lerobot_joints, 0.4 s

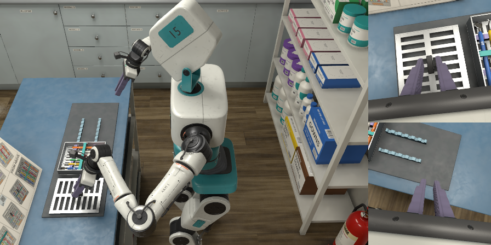R joints 90 76 -70 139 -98 87 54, 405 -261 149, 46 7 -88, 16 -99 0, 18. L joints 66 55 -67 119 -127 85 62, 520 239 46, 50 2 -87, 3 -100 0, 28. Torso joints 355. Base. Camera 114 1128 1299, -1 -72 -70, -100 0 2
{"right_j1.pos": 89.9, "right_j2.pos": 75.5, "right_j3.pos": -70.2, "right_j4.pos": 139.1, "right_j5.pos": -97.8, "right_j6.pos": 86.6, "right_j7.pos": 54.2, "right_grip.pos": 14, "left_j1.pos": 65.9, "left_j2.pos": 54.9, "left_j3.pos": -67.1, "left_j4.pos": 119.3, "left_j5.pos": -126.9, "left_j6.pos": 84.7, "left_j7.pos": 61.5, "left_grip.pos": 22, "t1.pos": 355.1, "forward.pos": 0.0, "left.pos": 0.0, "turn_left.pos": 0.0}

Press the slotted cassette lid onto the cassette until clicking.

{"right_j1.pos": 89.9, "right_j2.pos": 75.5, "right_j3.pos": -70.2, "right_j4.pos": 139.0, "right_j5.pos": -97.8, "right_j6.pos": 86.5, "right_j7.pos": 54.2, "right_grip.pos": 14, "left_j1.pos": 64.7, "left_j2.pos": 54.8, "left_j3.pos": -67.7, "left_j4.pos": 118.8, "left_j5.pos": -128.4, "left_j6.pos": 83.5, "left_j7.pos": 61.7, "left_grip.pos": 22, "t1.pos": 355.1, "forward.pos": 0.0, "left.pos": 0.0, "turn_left.pos": 0.0}
